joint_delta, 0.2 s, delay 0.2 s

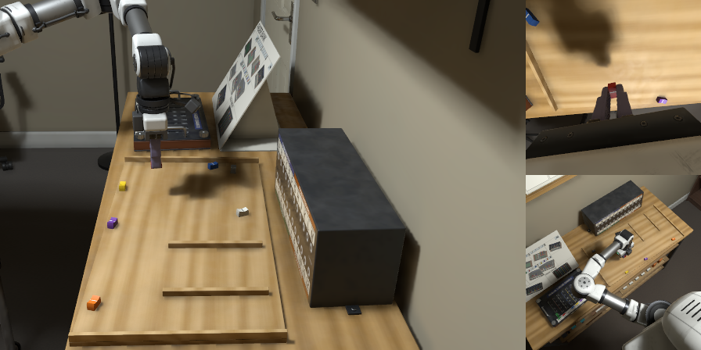R joints -43 106 98 116 79 76 -84, 666 -105 898, 0 0 -100, 23 -97 0, 12. Torso joints 627. Base. Camera 874 -1287 1462, 2 89 -45, 100 0 5

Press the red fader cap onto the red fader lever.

R319510478565493499620488 B500500500
